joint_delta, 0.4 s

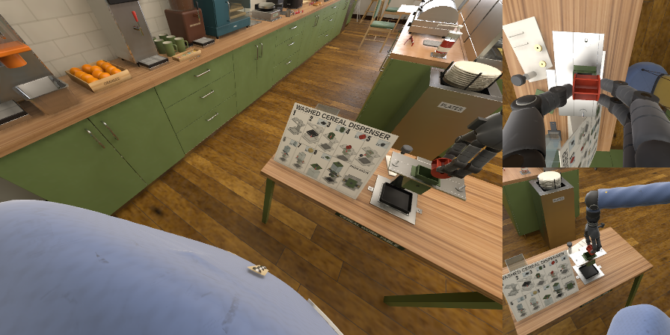R joints 124 38 -124 103 -73 22 -31, 778 -271 264, 0 0 -100, -100 -1 0, 42, tips 0 -33 176, 15 32 178, -15 32 178. Torso joints 636. Base. Camera 118 39 685, 50 37 -78, 59 -81 -1

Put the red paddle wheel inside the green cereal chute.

R497523509556536415538485t500511497i500491498m500490498 B500500500
